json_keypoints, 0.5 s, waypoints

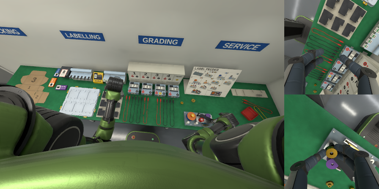R 329 -613 88, 0 1 -100, -63 78 1, 18, tips 0 -20 144, 12 15 146, -12 16 146. L 423 199 310, 0 0 -100, 93 37 0, 38, tips 0 28 145, 12 -27 147, -12 -27 147. Base. Camera 93 4 1010, 42 4 -91, 10 -100 0
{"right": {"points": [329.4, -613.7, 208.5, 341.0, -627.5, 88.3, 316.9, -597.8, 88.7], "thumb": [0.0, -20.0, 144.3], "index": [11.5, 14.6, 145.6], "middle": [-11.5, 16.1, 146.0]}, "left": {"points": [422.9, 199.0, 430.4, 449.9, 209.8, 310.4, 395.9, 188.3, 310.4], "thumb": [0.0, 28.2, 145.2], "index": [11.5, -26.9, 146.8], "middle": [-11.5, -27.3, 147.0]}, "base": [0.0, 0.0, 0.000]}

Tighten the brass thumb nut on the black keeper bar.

{"right": {"points": [330.9, -612.8, 211.0, 338.4, -622.0, 91.0, 322.7, -604.2, 91.0], "thumb": [0.0, -14.4, 142.8], "index": [11.5, 11.7, 144.5], "middle": [-11.5, 12.1, 144.8]}, "left": {"points": [423.2, 198.9, 430.5, 449.7, 209.8, 310.4, 395.5, 188.2, 310.7], "thumb": [0.0, 28.3, 145.2], "index": [11.5, -26.7, 146.7], "middle": [-11.5, -27.4, 146.9]}, "base": [-0.2, -0.7, 0.000]}
